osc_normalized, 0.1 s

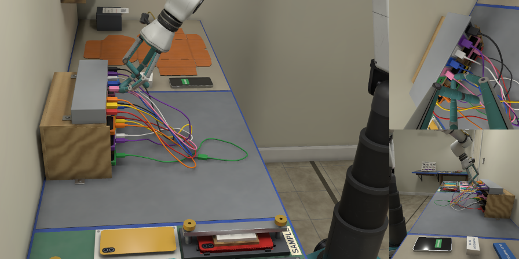R 640 -348 1031, 52 -21 -83, -77 31 -56, 33, tips 0 53 154, 8 3 200, -8 3 200. Base. Camera 1068 762 1596, -44 -74 -50, -87 48 5

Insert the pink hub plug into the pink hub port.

[0.002, 0.000, 0.005, 0.012, 0.031, 0.000, 0.61, 0.000, 0.000, 0.000, 0.000, 0.000, 0.000, 0.000, 0.000, 0.000, 0.000, 0.000, 0.000]
